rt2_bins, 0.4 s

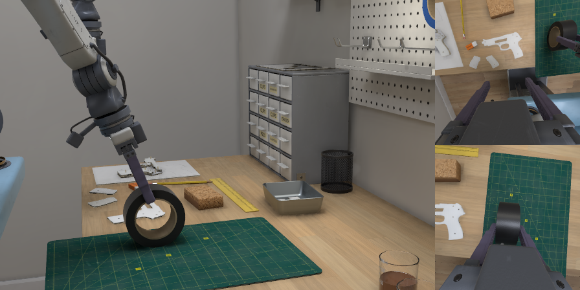R 609 19 107, 34 1 -94, 4 -100 0, 48. L 518 254 266, 0 0 -100, 0 -100 0, 80. Camera 505 -1028 409, 23 95 -20, 97 -23 -2

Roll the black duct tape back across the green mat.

0 135 128 126 127 143 127 108 128 128 128 128 128 128 0
